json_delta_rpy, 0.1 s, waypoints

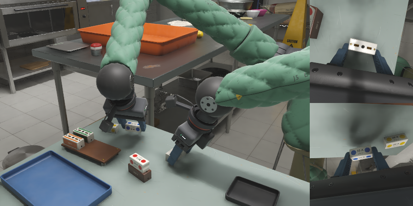R 621 -450 892, -48 -21 -85, 41 -91 0, 49. L 624 -279 869, 0 -42 -91, -100 0 0, 59. Camera 1139 71 1304, -69 -59 -42, -64 77 -1

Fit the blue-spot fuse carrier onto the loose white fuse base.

{"right": {"position": {"x": 0.0, "y": 0.4, "z": 8.4}, "rotation": {"roll": 2.1, "pitch": -3.8, "yaw": 3.1}, "grip": 0.36}, "left": {"position": {"x": 0.1, "y": 0.2, "z": -0.6}, "rotation": {"roll": -0.1, "pitch": -0.1, "yaw": -0.4}, "grip": 0.45}}
